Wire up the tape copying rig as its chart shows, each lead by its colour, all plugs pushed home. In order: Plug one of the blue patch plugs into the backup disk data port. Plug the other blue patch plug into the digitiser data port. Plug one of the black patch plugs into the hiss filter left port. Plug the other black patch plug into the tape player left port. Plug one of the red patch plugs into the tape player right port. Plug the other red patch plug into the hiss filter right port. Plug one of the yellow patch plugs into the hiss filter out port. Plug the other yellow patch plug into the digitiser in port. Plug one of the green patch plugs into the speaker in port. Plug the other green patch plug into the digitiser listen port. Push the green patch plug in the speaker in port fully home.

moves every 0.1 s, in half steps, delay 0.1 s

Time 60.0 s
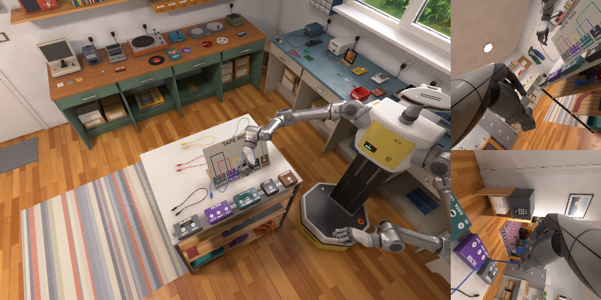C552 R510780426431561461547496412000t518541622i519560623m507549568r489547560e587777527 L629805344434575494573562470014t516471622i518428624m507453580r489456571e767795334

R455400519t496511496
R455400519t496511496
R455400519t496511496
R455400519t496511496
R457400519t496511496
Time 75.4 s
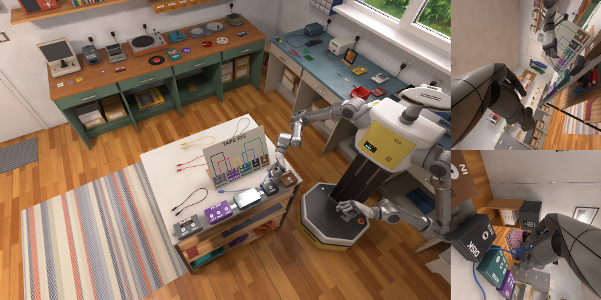C552 R560816440431561461546496411000t518541622i520560624m507549568r489547560e625807551 L642805377423560480561563451014t516471622i518428624m507453580r489456571e777816361

R510566491t496511495i501490494e532528486
R506550499t496511496i501490495e524520490
R504534501t496511496
R502522501t496511496
Rt496511495
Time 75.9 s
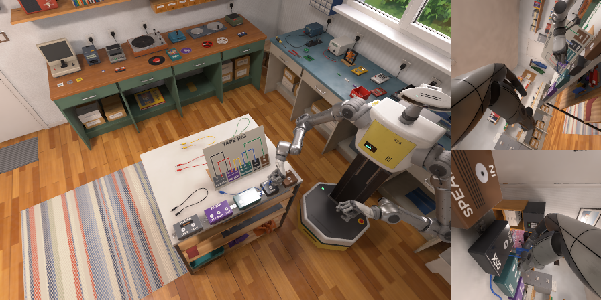C552 R562830438431561461546496411000t518541622i519560624m507549568r489547560e633813548 L642805377422560480561563451014t516471622i518428624m507453580r489456571e777816361

Rt496511495
R502498500t496511495
Rt496511496
Rt496511496
Rt496511496
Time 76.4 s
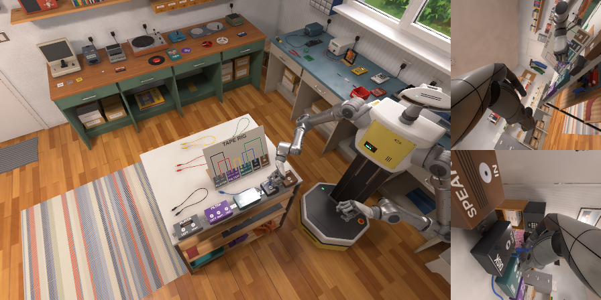C552 R562831438431561461546496411000t518541622i519560624m507549568r489547560e633814548 L642805377422560480561563451014t516471622i518428624m507453580r489456571e777816361

R502500500498500500500t496511495
R506504499496502499500t496511495
R509508496494502500500t496511495
R511508495492502500500t496511496
R511508495492502502500t496511496
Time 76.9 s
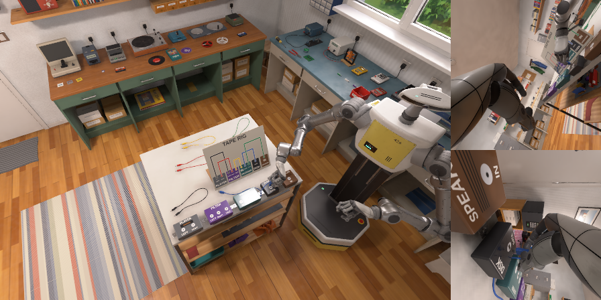C552 R563833437431560460545492411000t518541622i519560624m507549568r489547560e636815548 L642805377422560480561563451014t516471622i518428624m507453580r489456571e777816361

Rt496511496
Rt496511495
Rt496511495
Rt496511495
Rt496511496
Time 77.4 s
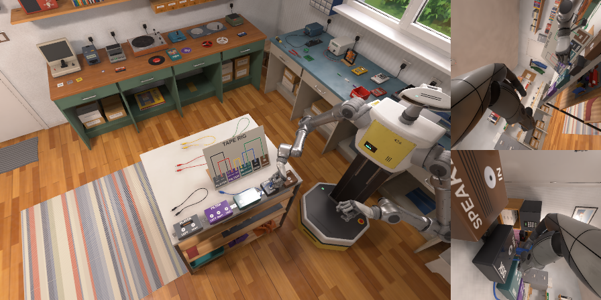C552 R564834437430559459545491411000t518541622i519560624m507549568r489547560e638816547 L642805377422560480561563451014t516471622i518428624m507453580r489456571e777816361

R502500500t496511496
R502500500502498500500t496511496
R502500500t496511495
R500502500t496511495
R502506501t496511495
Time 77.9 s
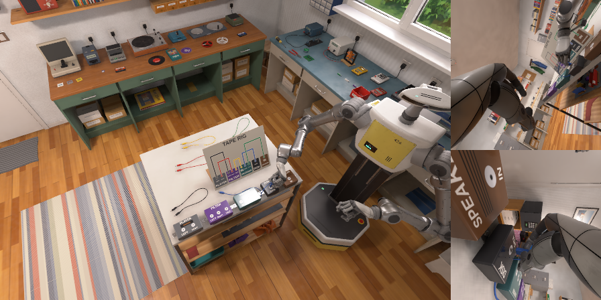C552 R564834436431559459546492411000t518541622i519560624m507549568r489547560e637816548 L642805377422560480561563451014t516471622i518428624m507453580r489456571e777816361

R502506501t496511496
R502506500t496511496
R500506500t496511496
R500506500t496514494i502487493
R500506500t497516493i503485491
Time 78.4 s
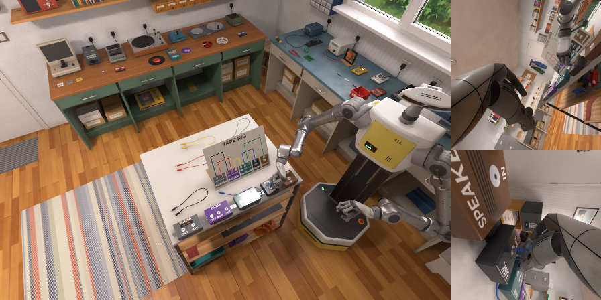C552 R563835436430559459546492411000t518541621i519560623m507549568r489547560e637816548 L642805377422560480561563451014t516471622i518428624m507453580r489456571e777816361

Rt497518492i504483490
Rt497521491i504481489
Rt498523489i503479487
R500504502t498524489i505478486
R500506502t498524489
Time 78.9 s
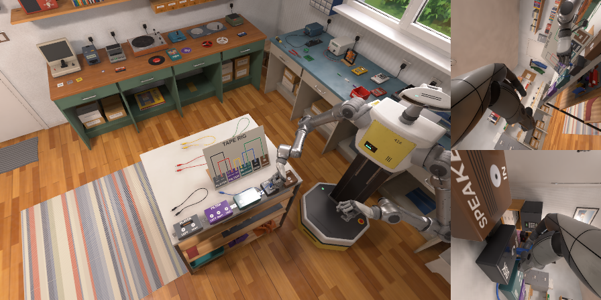C552 R563835436430559459546492411000t518542621i520560623m507549568r489547560e637816547 L642805377422560480561563451014t516471622i518428624m507453580r489456571e777816361

R500508502t498524489
R500512500t498524489
R500514500t498524489
R498516500t498524489
R498516500t498524489
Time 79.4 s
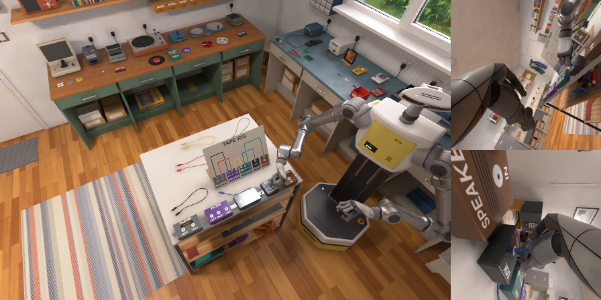C552 R563836436430559459546492411000t518541621i519560623m507549568r489547560e637816547 L642805377422560480561563451014t516471622i518428624m507453580r489456571e777816361

R498518500t498524489
R498520500t498524489
R498516500t498524488
Rt498524488
R498514500t498524489
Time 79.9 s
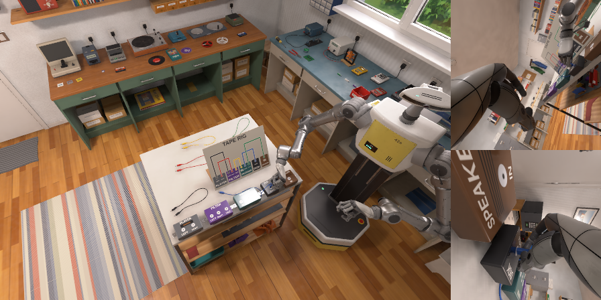C552 R563837436430558458546491411000t518541621i519560623m507549568r489547560e637816547 L642805377422560480561563451014t516471622i518428624m507453580r489456571e777816361

Rt503524489
Rt503524489
R498512500t503524489
R498508500t503524489
R498504500t503524489
R498500500t503524489
R498498500t503524489
Rt503524489
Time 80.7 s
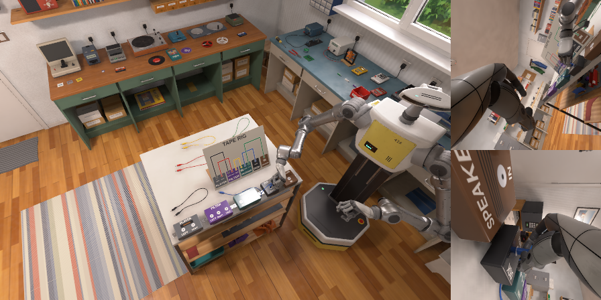C552 R563837436431559459546492411000t518541621i519560623m507549568r489547560e637816548 L642805377422560480561563451014t516471622i518428624m507453580r489456571e777816361

Rt503524489
Rt503524489
Rt503524489
Rt501513495i502487493
Rt500501500i500498500
Rt500499500i500501500
Rt500499500
Rt500499500i500501500
R500498500t500499500i500501500
Rt499496500i499504500
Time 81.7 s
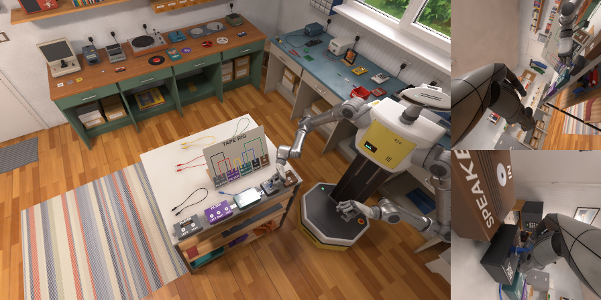C552 R563837436431559459546492411000t518540622i519562624m507549568r489547560e637816547 L642805377422560480561563451014t516471622i518428624m507453580r489456571e777816361

Rt499491500i499509500m500499505r500498504
Rt499491500i499510500m500498508r500497507
Ri499507500m499498508r500497507
Ri500502500m499500506r500499506
Rm499500505r500499504
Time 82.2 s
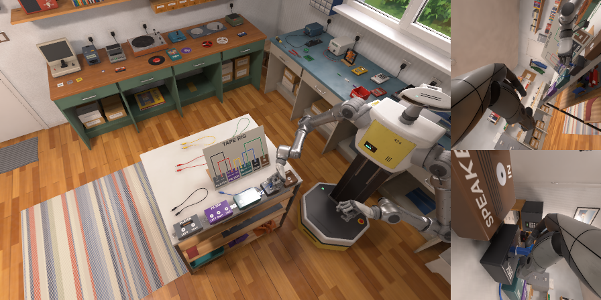C552 R563837436431559459546492411013t516530622i518572624m507547576r489544567e637816547 L642805377422560480561563451014t516471622i518428624m507453580r489456571e777816361

R512494507 L503490497504504499500
R532484519m500500502r500500502e531506515 L505474488509512496500
R550458527496506493500e542508520 L506454476518520491500
R556420527491514480500e540508513 L510436458532522486500
R545392522487520466500e520508497 L513432443541516482500
